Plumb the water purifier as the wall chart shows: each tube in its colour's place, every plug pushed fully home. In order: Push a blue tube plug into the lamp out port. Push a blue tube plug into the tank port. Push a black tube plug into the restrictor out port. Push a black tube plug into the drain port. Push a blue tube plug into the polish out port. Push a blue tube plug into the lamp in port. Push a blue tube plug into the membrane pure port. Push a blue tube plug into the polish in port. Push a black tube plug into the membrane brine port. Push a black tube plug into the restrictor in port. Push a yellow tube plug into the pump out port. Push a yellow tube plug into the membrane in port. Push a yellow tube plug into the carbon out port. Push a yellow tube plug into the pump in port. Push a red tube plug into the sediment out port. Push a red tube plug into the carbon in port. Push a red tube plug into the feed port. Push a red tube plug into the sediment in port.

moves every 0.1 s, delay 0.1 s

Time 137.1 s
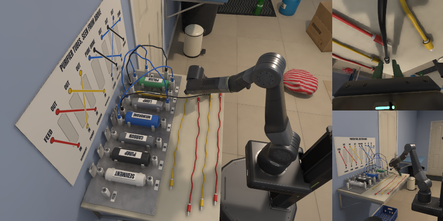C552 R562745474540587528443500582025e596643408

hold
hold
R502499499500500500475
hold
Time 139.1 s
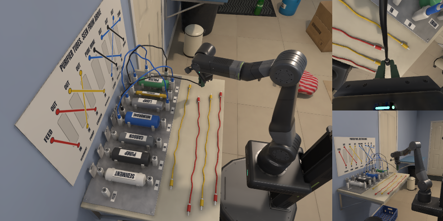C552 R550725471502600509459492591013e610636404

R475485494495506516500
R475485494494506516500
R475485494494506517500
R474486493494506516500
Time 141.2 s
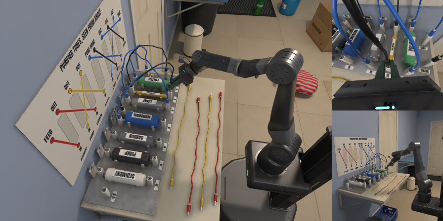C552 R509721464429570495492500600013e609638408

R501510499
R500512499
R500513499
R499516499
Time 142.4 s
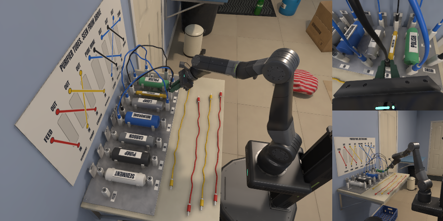C552 R509729464428569495492500600013e606639410

hold
hold
hold
R503498499
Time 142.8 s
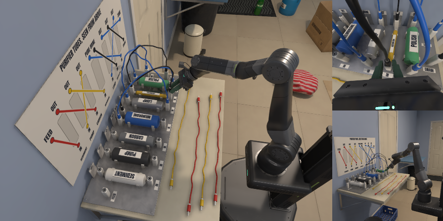C552 R509729464429570495492500600025e606639410

R511490500
R521480501499501500500
R524475500496505496500
R521477494491509491500
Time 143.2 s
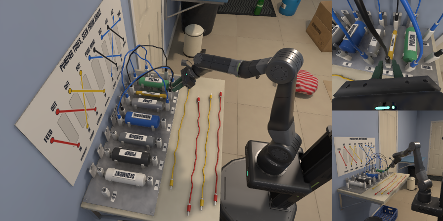C552 R513725465429570495493500600025e610637408

R511487480489511490500
R503496467489511490500
R499501461490511489500
R499502461489512489500
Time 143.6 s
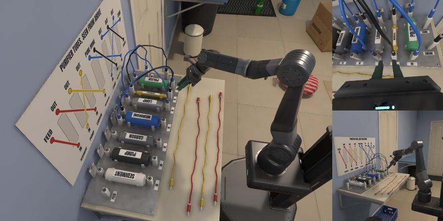C552 R519719457438578494509515598025e616634401

R498503461489512490500
R498504461489511490500
R498504460489511489500
R498503460489512489500
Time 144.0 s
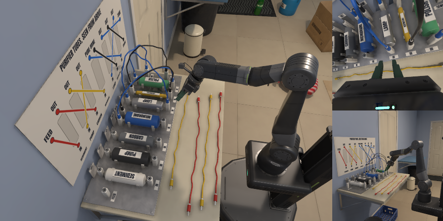C552 R518720440450586490530528591025e616633395

R498503460489512490500
R498503461489511490500
R498504461489511490500
R498504460489511490500
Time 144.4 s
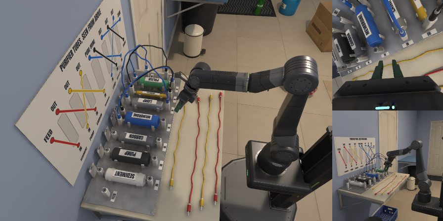C552 R516722423462591483550536579025e615633391

R498503460488511490500
R498503461488512490500
R498503461489512490500
R498502460489511490500
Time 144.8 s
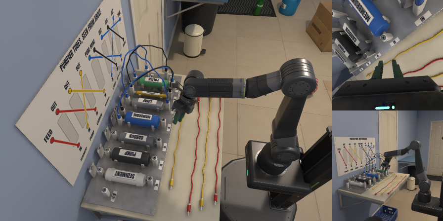C552 R515724405472592473569538561025e611634389

R497502460489511490500
R497502460489511490500
R497502460489511490500
R497502460488511490500
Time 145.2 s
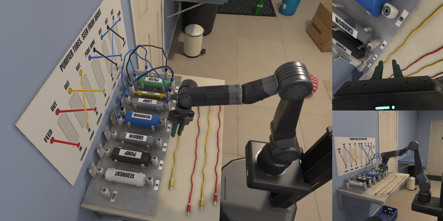C552 R513725387481591463584535542025e607635386

R498502460488511490500
R497502461489512490500
R497502461489512490500
R497504461489511490500
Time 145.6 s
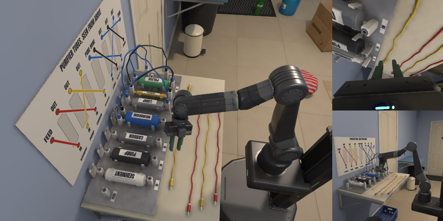C552 R512726370487586450594526520025e603637383

R497506461489511490500
R497507462489511490500
R497511464489512490500
R497514467489511491500
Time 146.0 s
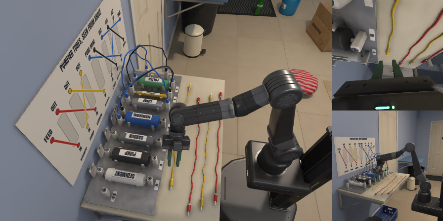C552 R510729352491578439599512500025e598639380

R498517477492508494500
R500517488495505496500
R501511495497503498500
hold
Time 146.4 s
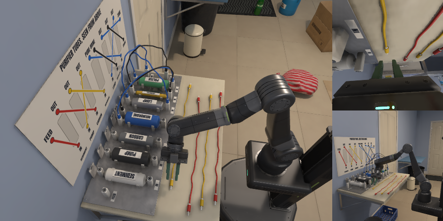C552 R508736342490571431599500487025e592641378

hold
hold
hold
R501500500
hold
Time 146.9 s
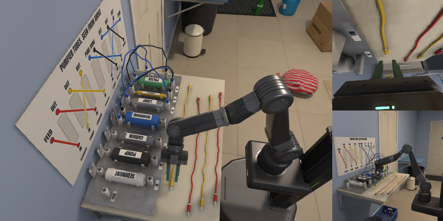C552 R508737341490571430599500486025e591642378

R501500501
hold
hold
R502499500
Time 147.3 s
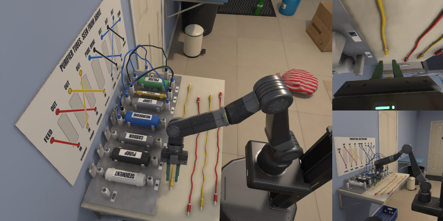C552 R508738342490571430599500486025e591642378

hold
R501500500
R501507500500499500500
R501514500
R500516500
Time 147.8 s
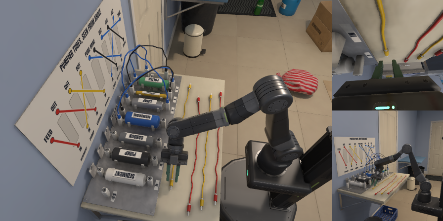C552 R509739341490571430599500486025e590642378

R501513501
R501509501
R501507500
R501504500
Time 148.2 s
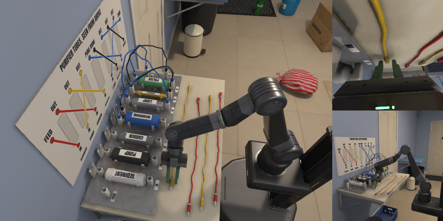C552 R508745342491571430599500487025e587644378

hold
hold
R501499500500500500475
hold
hold
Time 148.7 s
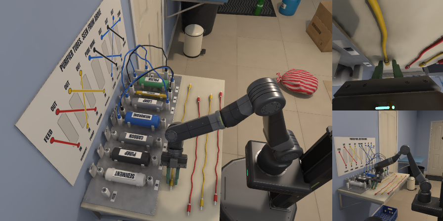C552 R508746341491571430599500486025e586645378

hold
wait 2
R500494496501499501500
R499484487502499501500
R499476479506497502500
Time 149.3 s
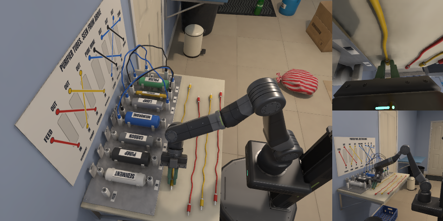C552 R508745341491571430599500487013e587644378

R498473475511494505500
R497472473514493506500
R497472472515492506500
R496474471515492506500
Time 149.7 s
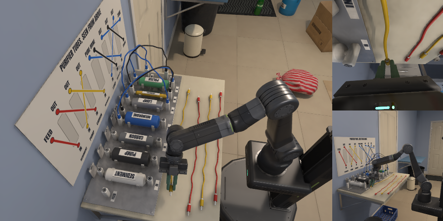C552 R507734330491580441600507495013e594641371

R496477469515492506500
R493481470515492507500
R487485473515492507500
R481488489515492506500
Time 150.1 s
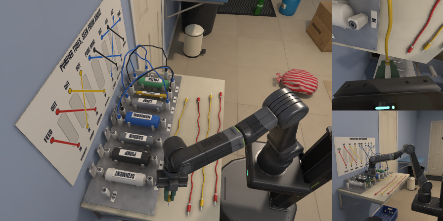C552 R504724317490591460598516510013e596641362

R476490514515492506500
R475491533515492507500
R476492540516493507500
R476492540516493506500
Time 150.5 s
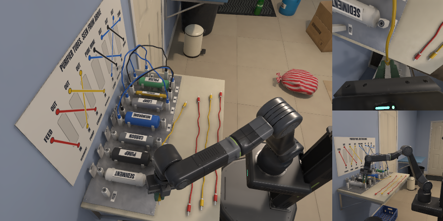C552 R494720320485597480594520527013e591645357

R475493539516492506500
R474494538516492506500
R473495537515492506500
R470496535515492507500
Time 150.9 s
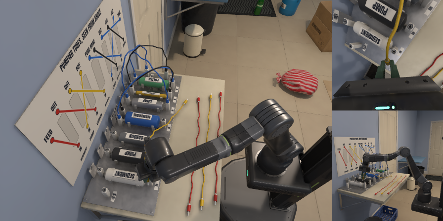C552 R483717337477597502588520542013e585648358

R468496534516492507500
R467497531516492507500
R465498530516492507500
R464498529516492507500
